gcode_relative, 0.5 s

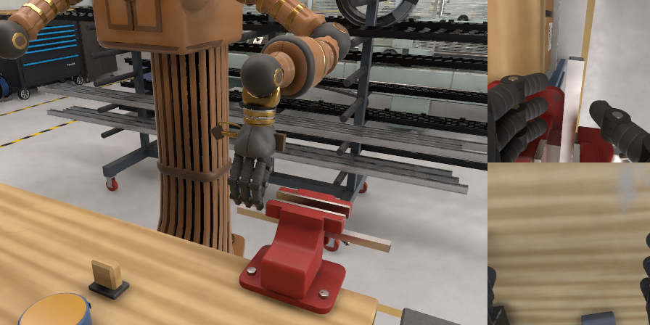R 699 -237 234, 0 0 -100, 0 100 0, 126, tips 0 -75 145, 23 74 147, 0 74 147, -23 74 147. L 445 516 111, 8 0 -100, -100 0 -8, 36, tips 0 28 145, 23 -26 147, 0 -26 147, -23 -26 147. Camera 1101 818 495, -82 -41 -40, -45 89 0

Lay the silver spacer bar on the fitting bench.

T2 G91 G1 X0.0 Y1.0 Z-32.1 A0.0 B0.0 C0.0 S18.0
T2 M100 (thumb) 0.0 -5.1 0.0
T2 M100 (index) 0.0 5.4 0.0
T2 M100 (middle) 0.0 5.4 0.0
T2 M100 (ring) 0.0 5.4 0.0
